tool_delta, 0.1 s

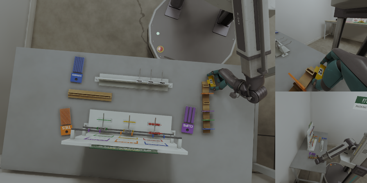R 358 1308 185, -56 82 -14, -23 0 97, 28, tips 15 11 123, 15 77 123, 7 33 78, -9 29 71, -16 30 60. Base. Camera 2066, 0 99 10, 100 0 0

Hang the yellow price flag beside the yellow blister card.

R508499489500500500485t500511498i502485498m500499496r500499496l500500499 B500500500
